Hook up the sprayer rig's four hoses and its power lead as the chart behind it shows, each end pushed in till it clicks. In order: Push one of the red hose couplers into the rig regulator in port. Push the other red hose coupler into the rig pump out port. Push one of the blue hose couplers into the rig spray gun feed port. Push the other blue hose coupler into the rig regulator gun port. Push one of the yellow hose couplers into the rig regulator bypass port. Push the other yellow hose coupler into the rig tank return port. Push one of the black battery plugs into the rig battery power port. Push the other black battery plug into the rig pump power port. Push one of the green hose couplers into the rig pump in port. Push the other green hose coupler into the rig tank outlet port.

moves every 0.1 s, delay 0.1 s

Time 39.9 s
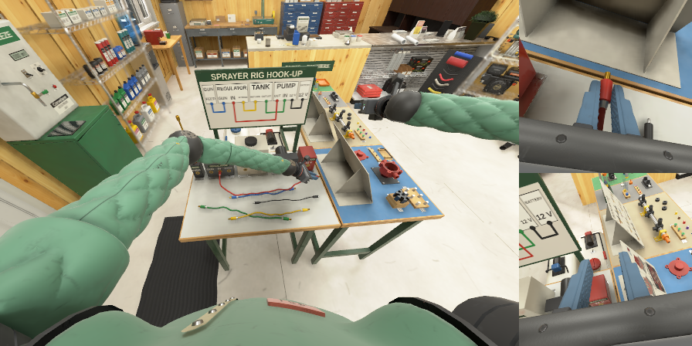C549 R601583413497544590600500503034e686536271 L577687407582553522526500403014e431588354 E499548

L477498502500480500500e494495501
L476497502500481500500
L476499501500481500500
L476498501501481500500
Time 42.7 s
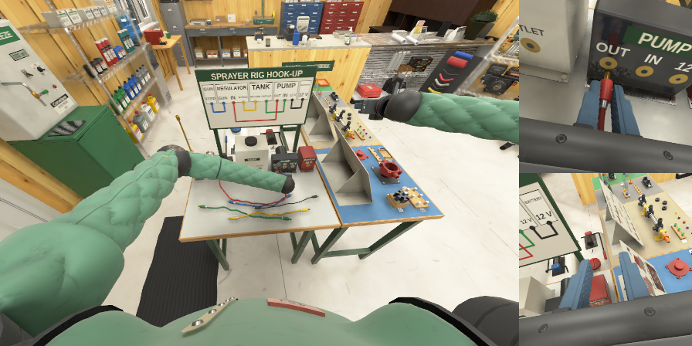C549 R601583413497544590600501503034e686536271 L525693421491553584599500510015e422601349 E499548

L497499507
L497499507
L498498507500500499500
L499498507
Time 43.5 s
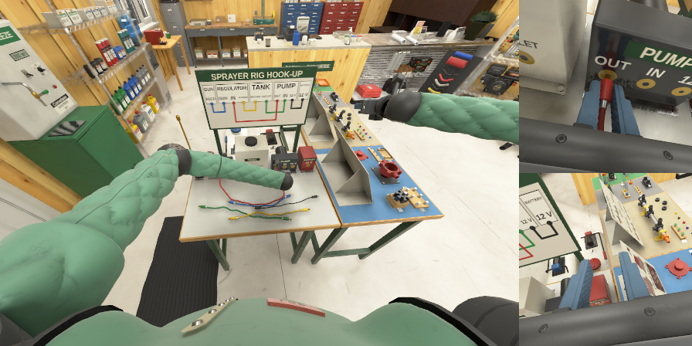C549 R601583414497544590600501503034e686536272 L524693426492553584600500509015e422600350 E499548

L498498509
L498498510
hold
L498498509
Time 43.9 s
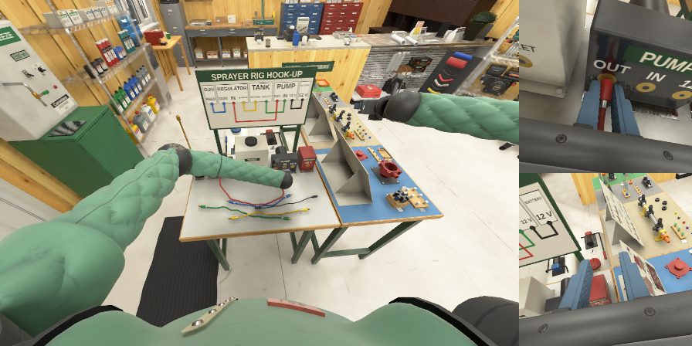C549 R601583414497544590600501503034e686536273 L524693428492554584600500509014e423600351 E499548

hold
L498498506
L498498503
L498498500
L499498499
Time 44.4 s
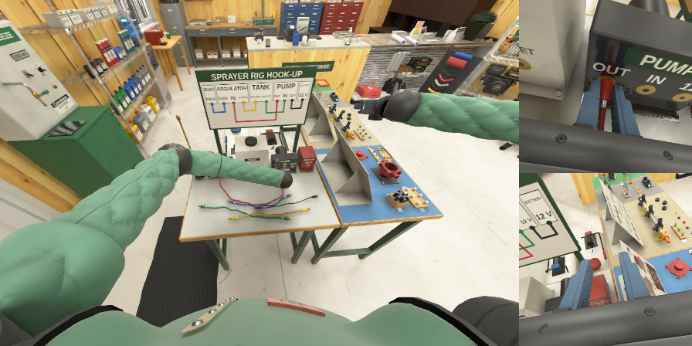C549 R601584414497544590600501503034e686536272 L524693429492553584600500509014e423600350 E499548

L499498498
L499498497
hold
hold
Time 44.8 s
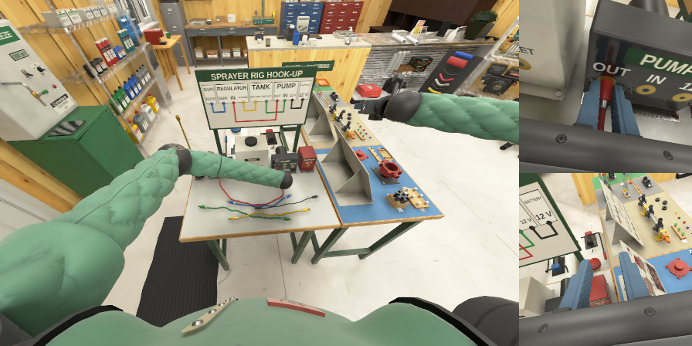C549 R601584413497544590600501503034e686536271 L524693428492553585600500509014e422600349 E499548

hold
L499498498500500500519
R498499498
R491504496500498500500 L498498499
R482509494500496500500 L498497500
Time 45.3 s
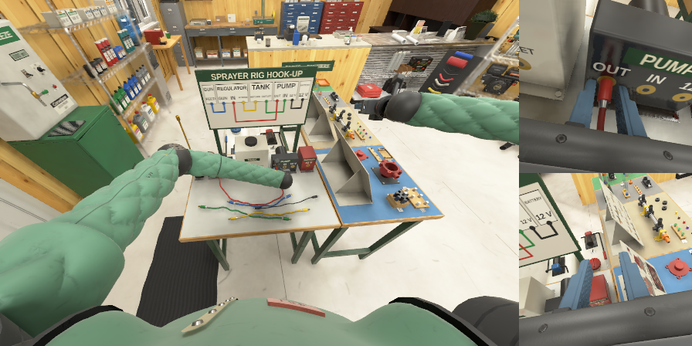C549 R601584413497544590600501503034e686536271 L524693428492553585600500509034e422600349 E499548

R474515493500494499500 L499491496
R466520491499492499500 L499483490
R459525488499489500500 L495473485500501500500
R456527487499488500500e491502524 L490467482501502500500
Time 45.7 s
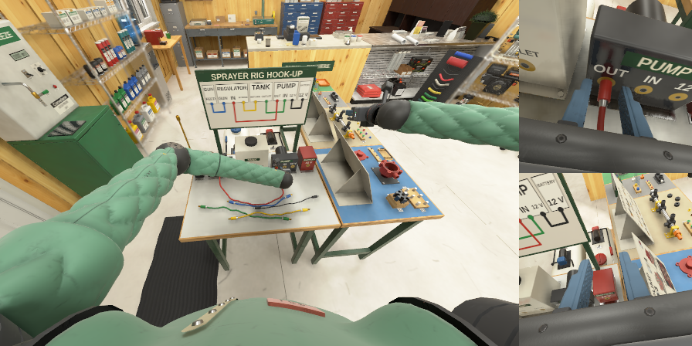C549 R591590411490545589599500511034e685537275 L524690426492553585600500509033e421599350 E499548

R453529486499487500500e489504527 L481462481501505500500
R452529485499488500500e487505530 L471462482501507500500e462472502
R451530485499488500500e486507531 L461465487501508500500e455468499
R452529486499487500500e485508532 L456470490501509500500e451471494
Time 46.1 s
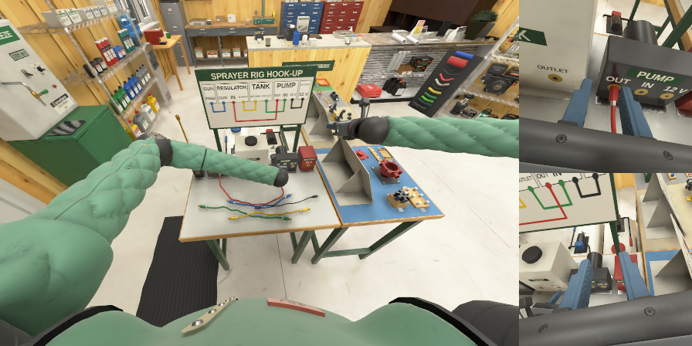C549 R570604405473546584595500530034e680539287 L515673418499552586600500501033e401585351 E499548

R454531486499487500500e484511532 L454472491501510500500e448473490
R453531485499487499500 L454469492502510500500
R453530485499488499500 L458465493502510500500
R454530485499488500500 L461461493501509500500
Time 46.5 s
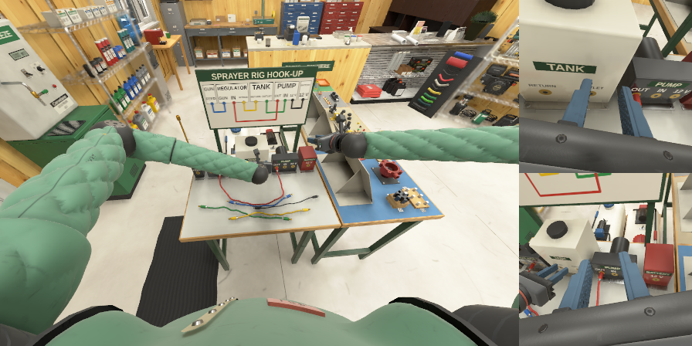C549 R552618399459548577588500547034e674544299 L497662415511550586599500488033e379573345 E499548

R453530485499487500500 L464457494501508500500
R454530485500487499500 L467457494501508500500
R453530484500487499500 L469454494501507500500e464464481
R454530484499487500500 L471452494501506499500e466462480
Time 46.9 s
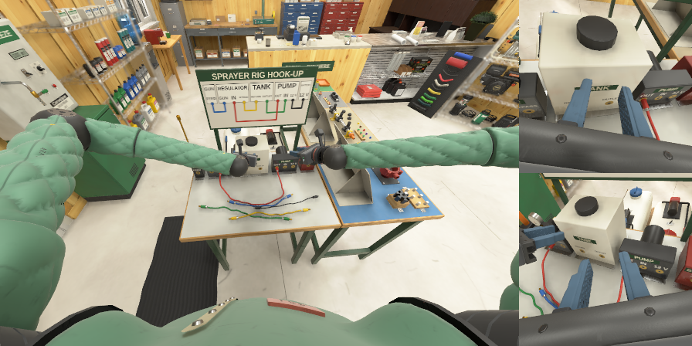C549 R533631394446549568578500562034e666552312 L483645412521549585597500476033e360558336 E499548

R454529485499488500500 L474451495501506499500e469464479
R454530485499488499500 L475451495500506500500
R454530485499488499500 L476450495500505500500
R455529484500487499500 L477450496501505500500
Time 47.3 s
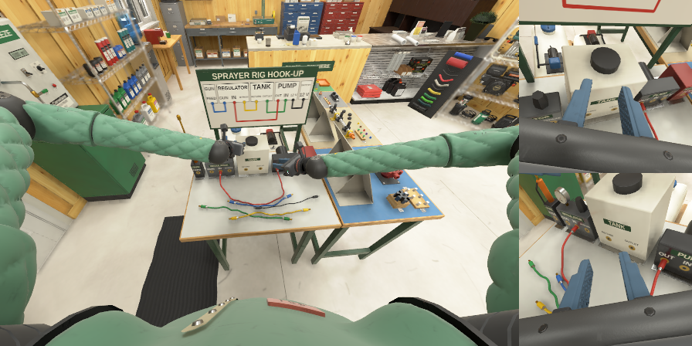C549 R516642388436550558568500574034e658558321 L474627411528548583595500468033e350546328 E499548

R455530484500487499500 L479453496501505500500
R454530484499487499500 L482457496501504499500
R454531484499488499500 L485464496500503499500
R456531484500488499500 L489473497500503500500
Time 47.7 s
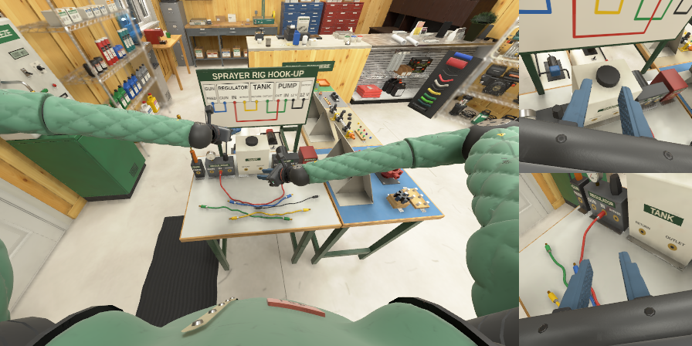C549 R497656382427552545553500585034e645566332 L465608409533547582593500462033e340534317 E499548

R456531484500488500500 L494484498
R458531486499488500500
R460535486499489499500
R465536489500490499500
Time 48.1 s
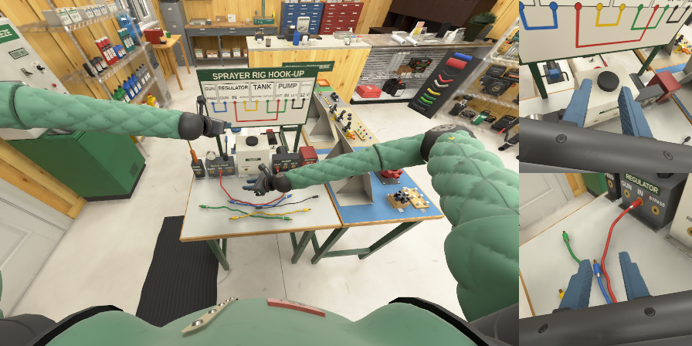C549 R477671376420553530535500594034e626579343 L462601409536547581592500460033e337529312 E499548

R473536491500493499500
R481534494500496500500 L502498498
R489528497500498500500
R495523498
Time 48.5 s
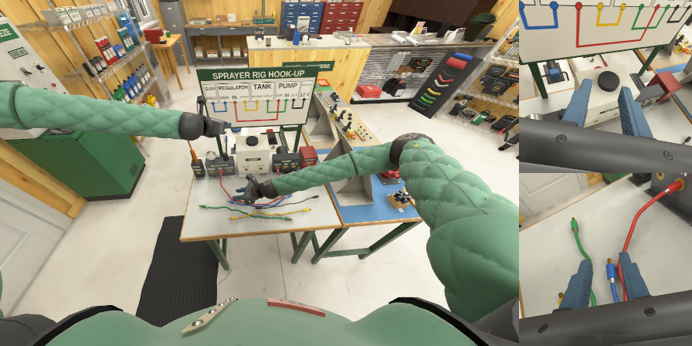C549 R467685373419554523527500596034e617588345 L462601408536547581592500460033e337529312 E499548

R498512499
hold
hold
hold
